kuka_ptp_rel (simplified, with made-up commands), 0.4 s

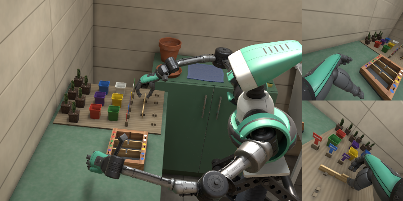R joints 90 82 -76 121 59 -64 51, 528 -319 948, 10 -1 -99, 99 -9 10, 25, tips 15 27 124, 23 67 125, 6 67 125, -10 40 66, -22 39 59. L joints 79 48 -50 60 113 -74 -4, 635 253 983, -25 -65 -72, -93 37 0, 96, tips 15 12 123, 21 -106 124, 4 -106 125, -13 -107 122, -28 -104 102. Torso joints 199. Base. Camera 495 1381 1964, 0 -85 -52, -100 -4 7

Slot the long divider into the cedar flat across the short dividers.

R: PTP_REL {A1 -2.59, A2 0.10, A3 -1.33, A4 0.27, A5 -3.24, A6 2.59, A7 2.02}
R: GRIP(11.7)
R: SET_thumb({thumb_x 0.1, thumb_y 4.1, thumb_z 0.0})
R: SET_index({index_x 0.0, index_y -5.8, index_z 0.1})
R: SET_middle({middle_x 0.0, middle_y -6.7, middle_z 0.1})
